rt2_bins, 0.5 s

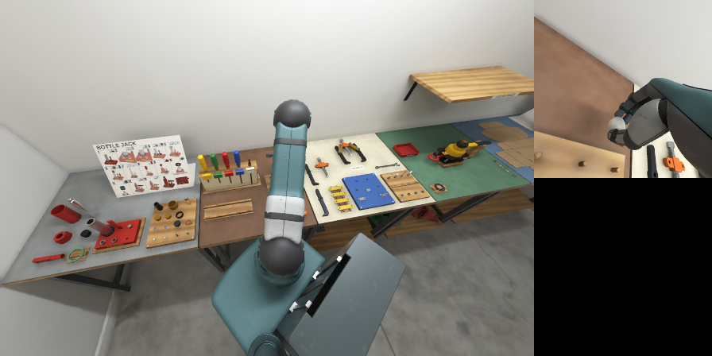R 443 -469 89, 0 0 -100, 61 -79 1, 21, tips 15 27 124, 21 63 126, 4 63 125. Base. Head -46 52. Camera -7 119 866, 43 -44 -79, -72 -70 0

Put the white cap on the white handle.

0 93 186 180 128 128 131 240 128 129 128 128 128 128 128 128 128 128 128 128 128 128
